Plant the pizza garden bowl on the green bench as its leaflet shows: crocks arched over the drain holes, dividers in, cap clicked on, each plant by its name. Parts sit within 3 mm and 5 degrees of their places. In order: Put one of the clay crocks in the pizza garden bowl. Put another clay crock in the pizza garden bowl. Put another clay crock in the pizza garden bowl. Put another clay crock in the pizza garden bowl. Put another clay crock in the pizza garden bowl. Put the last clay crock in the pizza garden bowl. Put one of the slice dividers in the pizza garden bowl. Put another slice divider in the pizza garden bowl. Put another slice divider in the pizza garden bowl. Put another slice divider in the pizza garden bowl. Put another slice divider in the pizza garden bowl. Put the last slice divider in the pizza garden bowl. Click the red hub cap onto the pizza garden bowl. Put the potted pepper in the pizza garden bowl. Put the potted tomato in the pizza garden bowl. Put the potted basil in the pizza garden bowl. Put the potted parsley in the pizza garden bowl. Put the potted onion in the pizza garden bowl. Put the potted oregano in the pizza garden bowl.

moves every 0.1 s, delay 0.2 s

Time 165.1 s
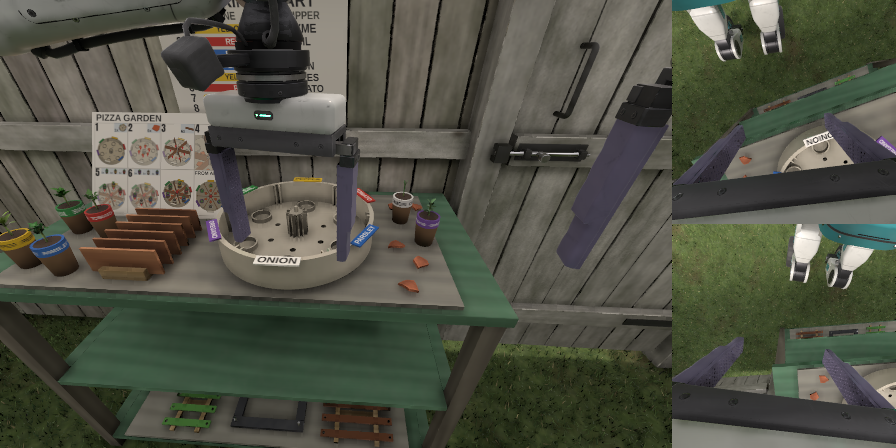C533 R569541290500600500404500527128e607488227 L485554317500600500404500527128e415501295 E517532

hold
R500498500 L500498500
R500492500e500492500 L500492500e500492500
R500485500e500484500 L500485500e500484500
R500479500e500479500 L500479500e500479500
R500474500e499478500 L500475500e501478500
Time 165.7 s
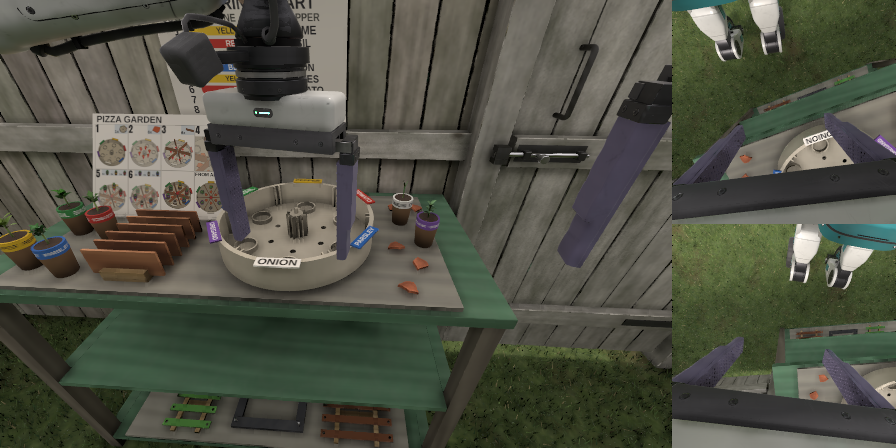C533 R569541290500600500404500527128e607489227 L485554317500600500404500527128e415502295 E517532

R500474500e499478500 L500475500e501478500
R500479500e500479500 L500478499e500479500
R500480500e500479500 L500479500e500479500
R500479500e500479500 L500479500e500479500
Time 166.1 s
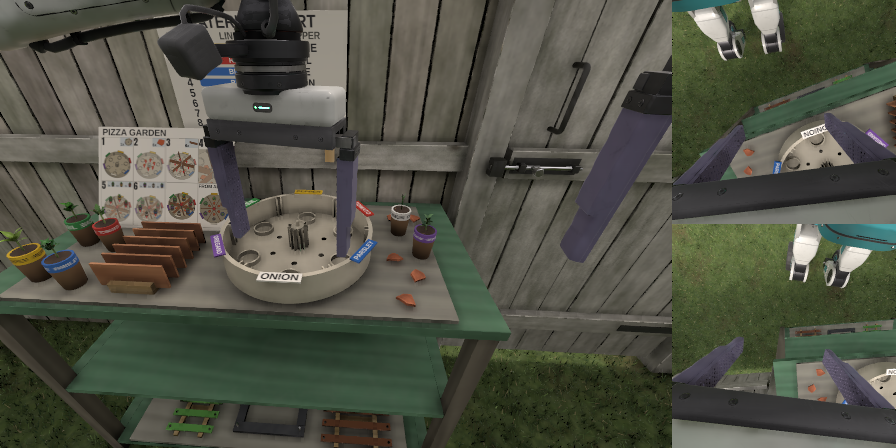C533 R569539290500600500404500527128e607488227 L485553317500600500404500527128e415500295 E517532

R500479500e500479500 L500479500e500479500
R500480500e500479500 L500480500e500479500
R500480500e500480500 L500480500e500479500
R500482500e501481500 L500483500e500481500
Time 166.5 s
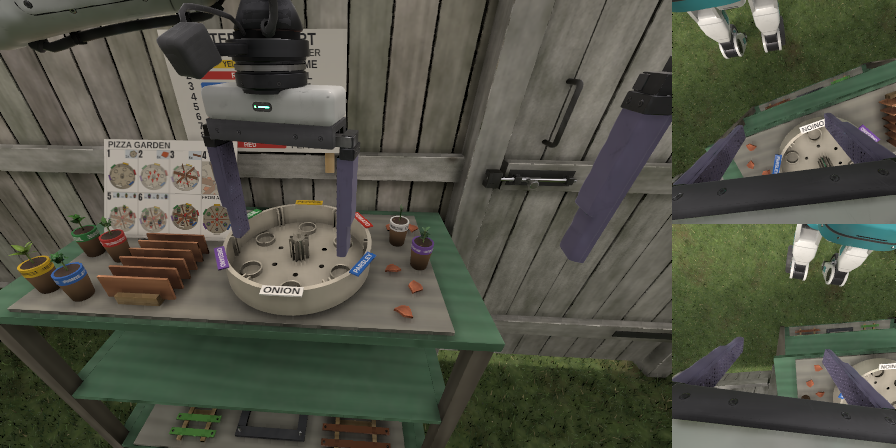C533 R569540290500600500404500527128e607489227 L485553317500600500404500527128e415501295 E517532

R500489500e502484500 L500489500e499484501
hold
hold
hold
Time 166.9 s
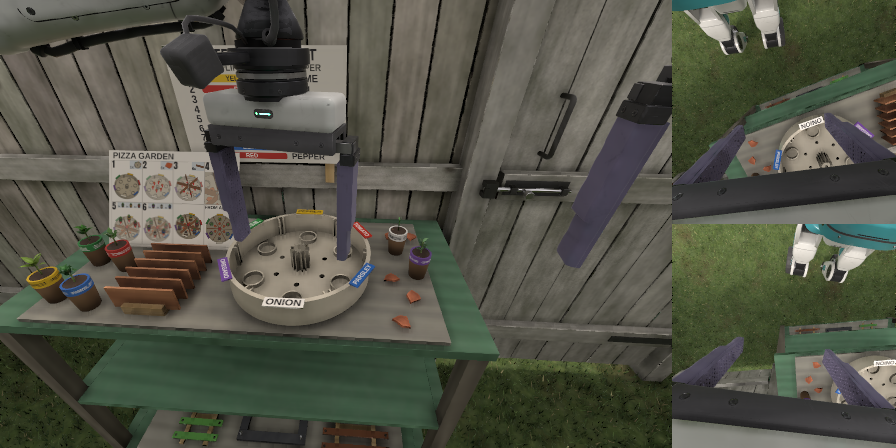C533 R569542290500600500404500527128e607488227 L485555317500600500404500527128e415501295 E517532

R500498500
hold
L500499500 B501500501
B504500507
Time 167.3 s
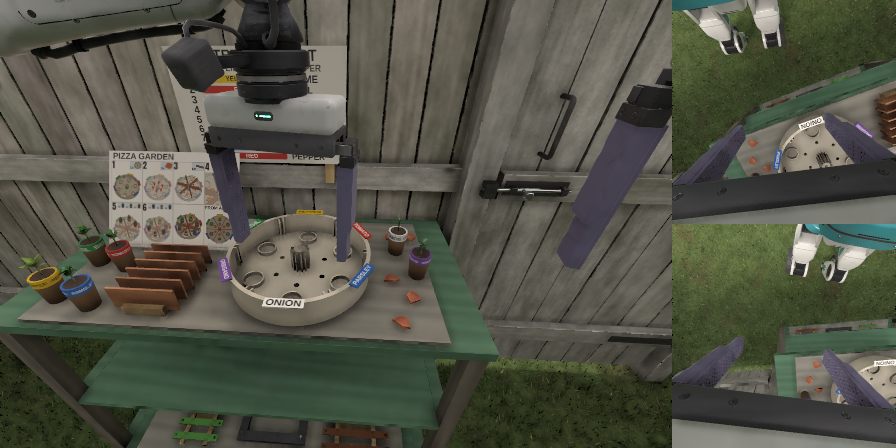C533 R569541290500600500404500527128e607488227 L485555317500600500404500527128e415501295 E517532

B509500518
B515500530
R499501502 B521501540
L499501501 B526501550
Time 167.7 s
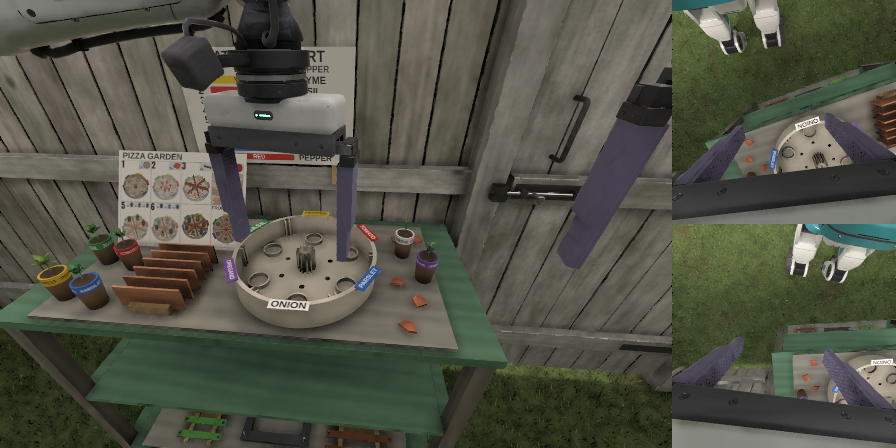C533 R569541290500600500404500527128e607488228 L485554317500600500404500527128e415501295 E517532

B530502558
R499500501 B534502565
B536502570
L499500501 B538503574
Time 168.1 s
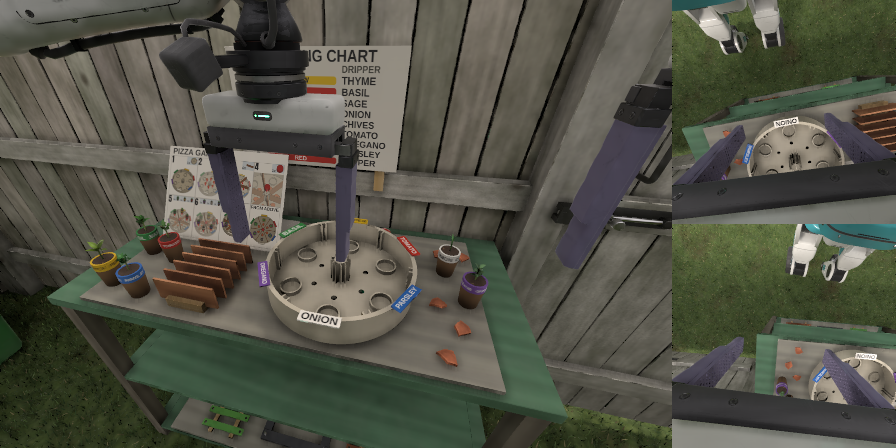C533 R569541291500600500404500527128e607488228 L485554317500600500404500527128e415501295 E517532

B539503577
B540503578
B539503576
B538503573
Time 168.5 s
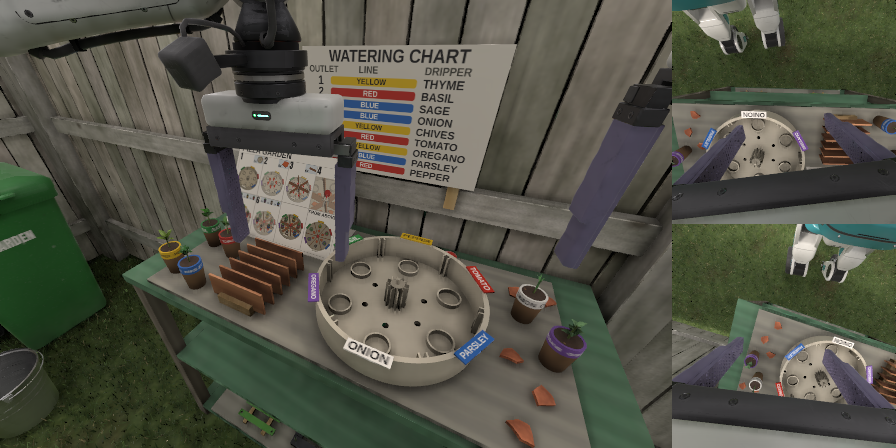C533 R569541291500600500404500527128e607488228 L485554317500600500404500527128e414501295 E517532

B535502569
B532502563
B528501555
B524501546
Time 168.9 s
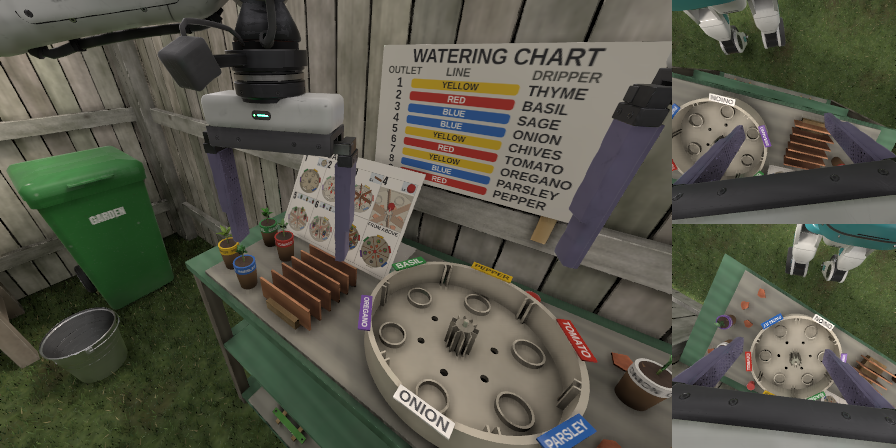C533 R569541291500600500404500527128e607488227 L485554317500600500404500527128e414501294 E517532

L501499499 B519501537
B514500526
R500499499 B507500515
R502499498 L501500499
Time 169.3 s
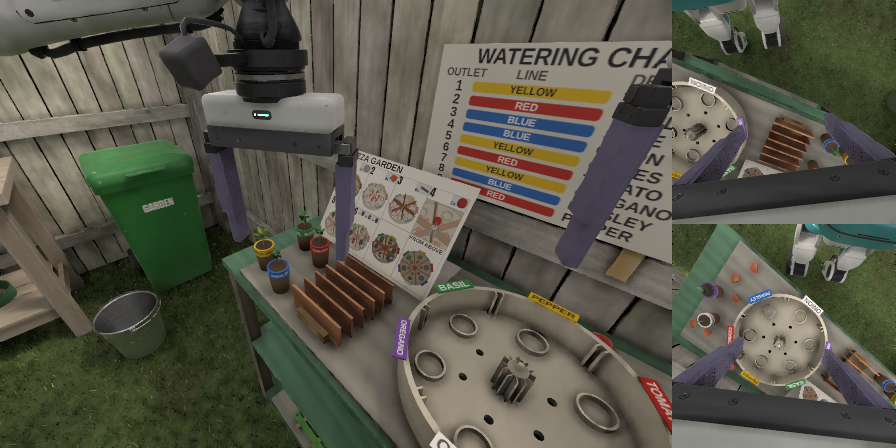C533 R569541290500600500404500527128e607488227 L485554317500600500404500527128e415501294 E517532

hold
hold
hold
hold
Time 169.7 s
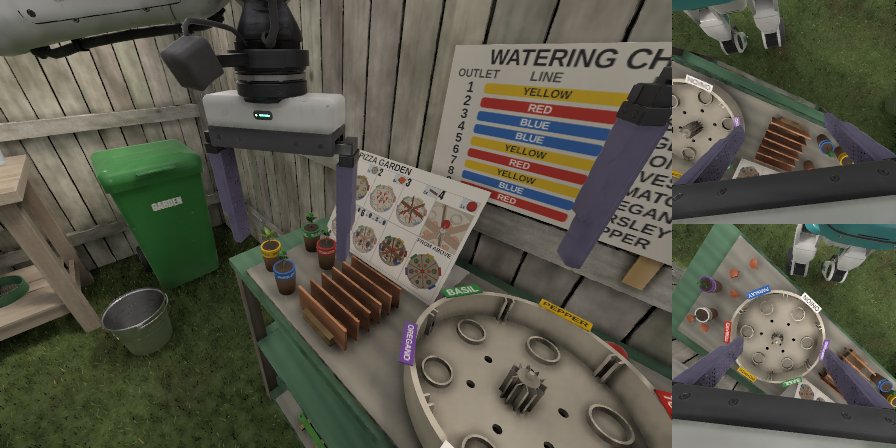C533 R569541290500600500404500527128e607488228 L485554317500600500404500527128e415501295 E517532

hold
hold
E494504
E474517
E446534
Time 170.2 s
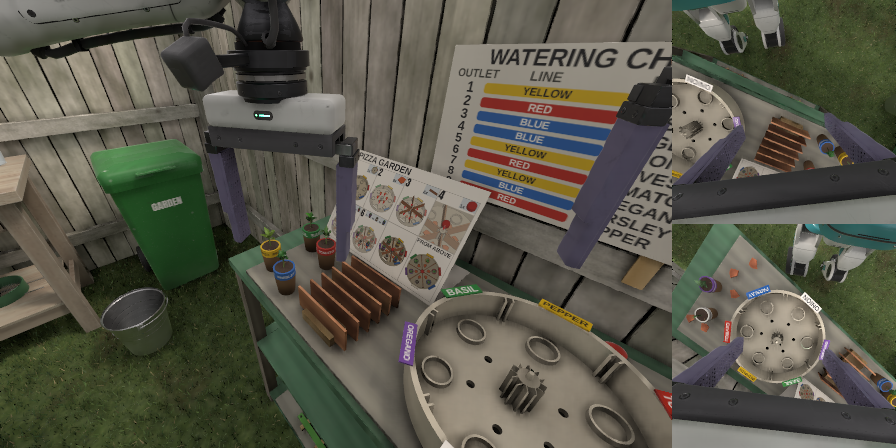C533 R569541291500600500404500527128e607488228 L485554317500600500404500526128e415501294 E516532

E425548
E423549
E444536
hold
